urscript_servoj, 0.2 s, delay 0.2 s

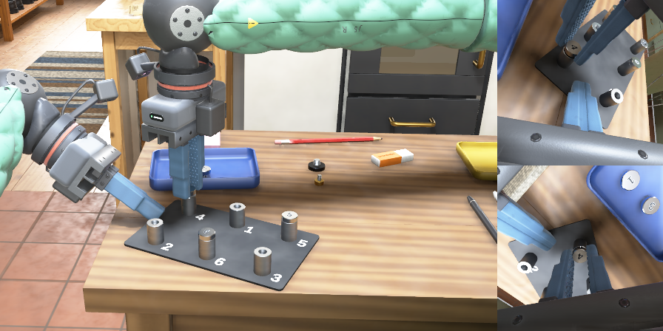R joints 90 43 -89 101 -90 91 -139, 792 -175 863, 0 0 -100, 30 -95 0, 18. L joints 69 10 -63 66 116 -102 -65, 803 -128 838, -66 -48 -58, -71 64 28, 0. Torso joints 513. Camera 234 258 1227, 65 -62 -43, -69 -73 1
servoj([1.5637, 0.7462, -1.5454, 1.7607, -1.5766, 1.5843, -2.4333]) # right
rq_move(214) # right
servoj([1.1987, 0.1827, -1.0917, 1.1443, 2.0271, -1.7800, -1.1341]) # left
rq_move(255) # left
set_torso([0.513])

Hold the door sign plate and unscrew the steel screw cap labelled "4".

servoj([1.5674, 0.7453, -1.5494, 1.7592, -1.5728, 1.5831, -2.6344]) # right
rq_move(187) # right
servoj([1.1976, 0.1824, -1.0958, 1.1450, 2.0213, -1.7781, -1.1339]) # left
